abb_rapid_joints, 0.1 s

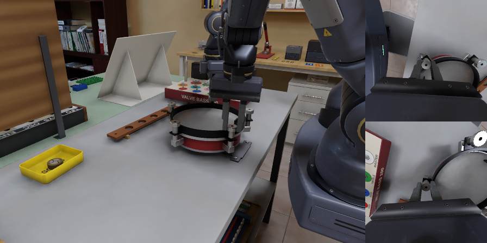R joints -16 36 1 101 -25 52 2, 456 -106 106, -1 0 -100, -53 85 1, 23. L joints 3 29 37 126 -46 52 -9, 320 84 107, 0 0 -100, 97 22 0, 23. Torso joints 498. Base. Camera 142 644 369, 45 -79 -40, -87 -50 1
T_ROB_R: MoveAbsJ [-15.6,36.4,1.2,100.5,-25.1,52.3,2.0], vmax, fine, tool0;
T_ROB_R: g_MoveTo 23.2;
T_ROB_L: MoveAbsJ [2.8,29.2,37.0,126.2,-45.6,52.0,-9.2], vmax, fine, tool0;
T_ROB_L: g_MoveTo 23.2;
Set_torso [497.6];
Set_base [0.0,0.0,0.0];

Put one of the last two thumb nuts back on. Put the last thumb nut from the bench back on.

T_ROB_R: MoveAbsJ [-21.1,36.6,-6.1,100.4,-20.3,50.8,27.7], vmax, fine, tool0;
T_ROB_R: g_MoveTo 14.5;
T_ROB_L: MoveAbsJ [7.3,31.0,42.5,126.3,-48.5,54.0,-36.7], vmax, fine, tool0;
T_ROB_L: g_MoveTo 14.6;
Set_base [0.1,0.1,0.0];
